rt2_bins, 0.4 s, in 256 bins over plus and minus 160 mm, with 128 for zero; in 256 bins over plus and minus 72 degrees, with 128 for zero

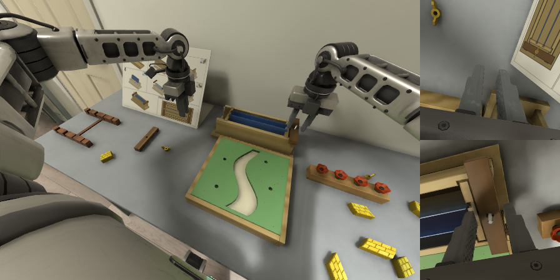R 579 -60 960, 0 1 -100, 3 -100 -1, 33. L 470 310 971, 0 0 -100, 100 8 0, 16. Base. Head 26 47. Camera 112 34 1298, 61 30 -73, 44 -90 0

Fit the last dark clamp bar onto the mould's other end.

0 118 104 152 127 127 128 179 116 145 123 128 128 155 219 128 128 128 128 128
